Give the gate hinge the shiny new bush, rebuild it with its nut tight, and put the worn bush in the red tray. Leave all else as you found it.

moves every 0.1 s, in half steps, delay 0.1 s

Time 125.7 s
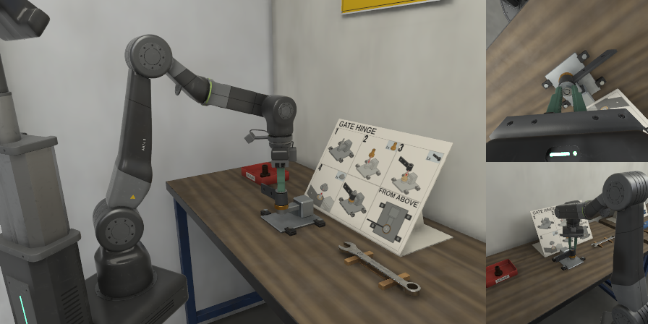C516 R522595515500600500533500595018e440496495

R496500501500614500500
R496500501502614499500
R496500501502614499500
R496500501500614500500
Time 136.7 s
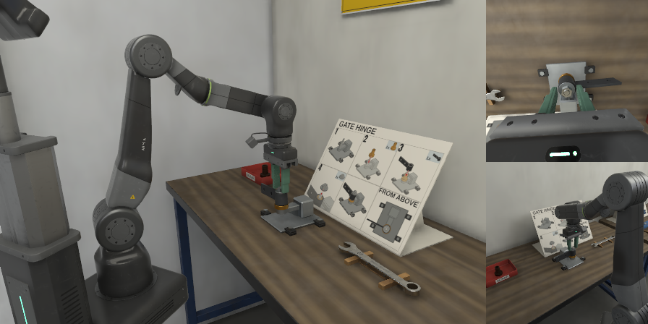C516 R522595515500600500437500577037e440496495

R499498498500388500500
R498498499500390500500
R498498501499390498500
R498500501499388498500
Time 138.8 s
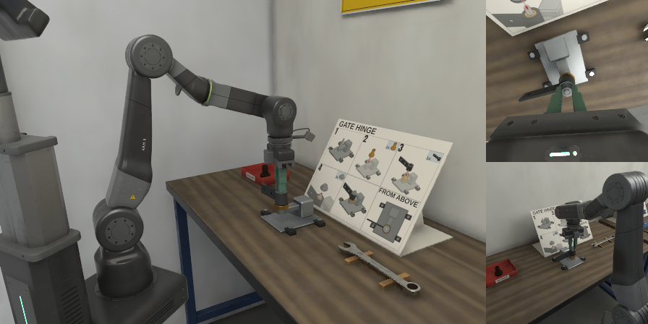C516 R522595515500600500523500403018e441497495

R498498501500568500500
R498498501500594500500
R498498501500612500500
R498498501500618500500
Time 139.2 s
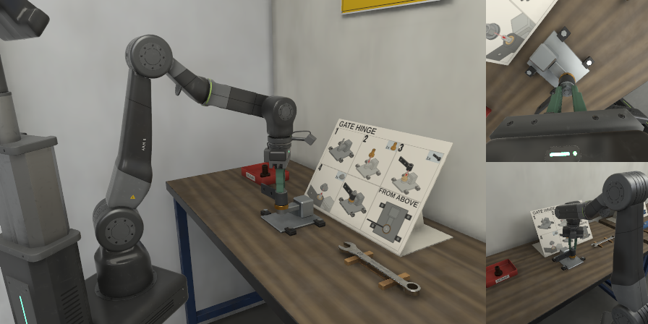C516 R522595515500600500457500410018e441497495

R498498499500616500500
R498498499500616500500
R498498499500618500500
R498498499500618500500
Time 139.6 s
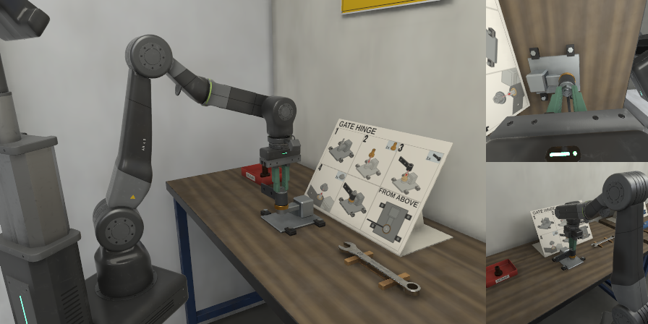C516 R522595515500600501406500466018e440496495

R498498499500618500500
R498498499500618500500
R496498499500618500500
R496498499500616500500
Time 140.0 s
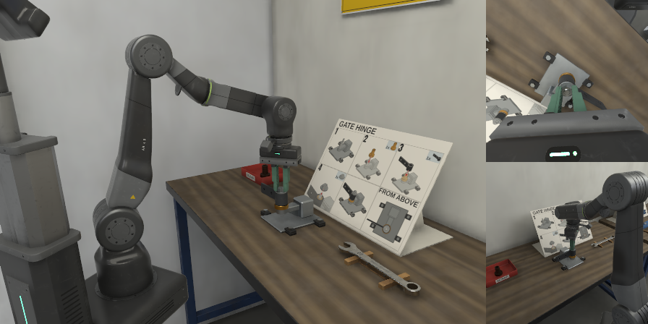C516 R522595515501600500414500551018e440496495

R496498499501616502500
R496498499501618502500
R496498499500618500500
R496498499500618500500
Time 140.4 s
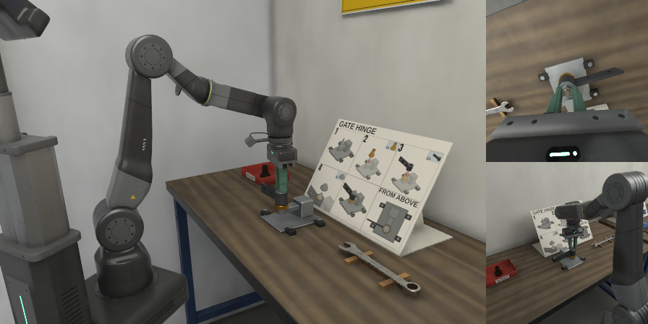C516 R522595515500600500485500599018e441497495

R496498499501618502500
R496498499500618500500
R496498501500616500500
R496498501500616500500
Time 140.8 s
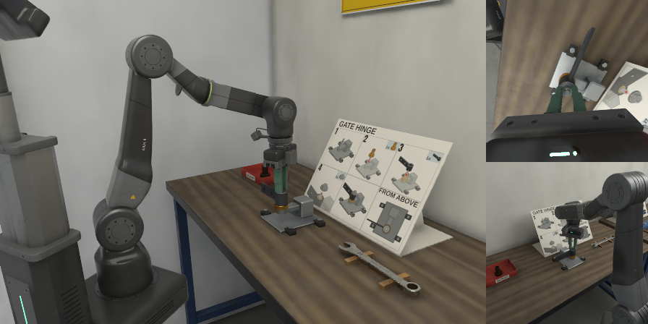C516 R522595514500600500567500574018e441497495

R496498501500610500500
R496498501500592500500
R496498501500566500500
R496498501502534499500
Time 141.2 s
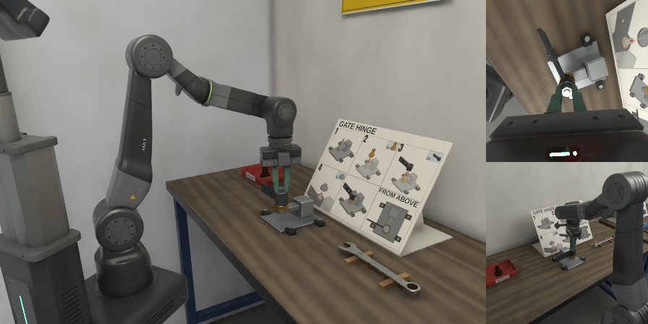C516 R522595514500600500600500509018e441497495

hold
R496498501500504500500
hold
hold
R496498501500502500516
